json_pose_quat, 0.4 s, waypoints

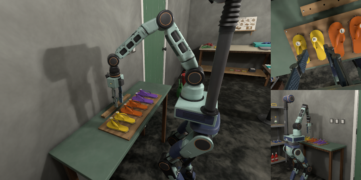R 451 230 148, 0 0 -100, 0 -100 0, 50. Base. Camera -40 858 612, 44 -78 -44, -88 -47 -6
{"arm": {"position": [0.451, 0.230, 0.148], "rotation": [0.002, -1.000, 0.000, 0.001], "gripper": 0.050}, "base": [0.000, 0.000, 0.000]}

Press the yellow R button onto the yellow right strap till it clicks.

{"arm": {"position": [0.431, 0.231, 0.171], "rotation": [-0.001, -1.000, 0.000, 0.005], "gripper": 0.082}}
